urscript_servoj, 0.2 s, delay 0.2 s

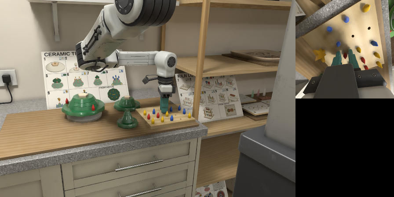R joints -10 63 97 94 -63 -86 29, 651 -306 45, 0 0 -100, -90 43 0, 25. Torso joints 593. Base. Camera -157 291 450, 80 -50 -34, -52 -85 2
servoj([-0.1813, 1.1014, 1.6906, 1.6371, -1.0930, -1.4934, 0.5137])
rq_move(187)
set_torso([0.593])
set_base([0.000, 0.000, 0.0000])

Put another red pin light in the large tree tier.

servoj([-0.1792, 1.1099, 1.7033, 1.6335, -1.1000, -1.4786, 0.5095])
rq_move(198)
set_base([0.000, 0.000, -0.0001])
